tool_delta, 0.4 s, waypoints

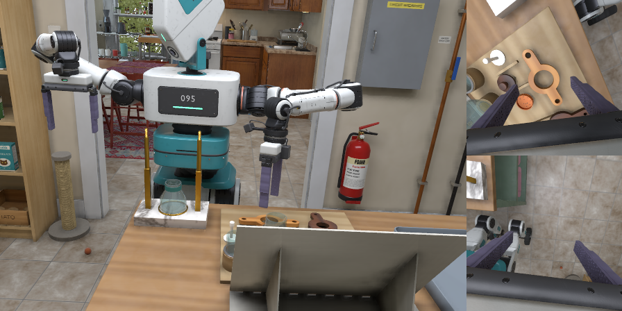R -485 376 1171, 0 100 0, -100 0 6, 128. L 133 510 1014, -2 99 -14, 36 14 92, 108. Base. Camera 608, 2 36 93, 100 -5 0

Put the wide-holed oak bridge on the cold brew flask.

R500500500500500500500 L493498560499501495500 B500500500
